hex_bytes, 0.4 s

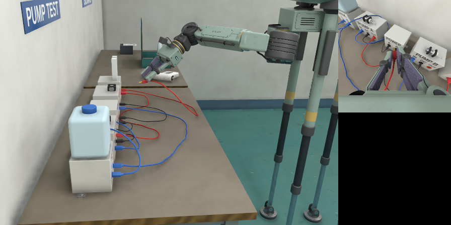R -72 323 1201, -68 60 -42, -59 -10 80, 11. Base. Camera 512, 1 36 93, 100 -2 0

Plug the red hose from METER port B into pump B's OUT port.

623C528445BA7E4A7DFF7800800800
